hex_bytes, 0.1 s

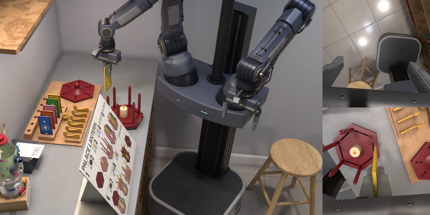R -186 1049 1562, 0 100 0, -93 0 38, 4. L 335 983 1189, 0 100 0, -82 0 58, 110. Base. Camera 1292, 3 62 79, 100 -5 0

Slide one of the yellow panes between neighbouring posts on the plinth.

7F37D78A17F98027C6FF7800800800800800800000800800800
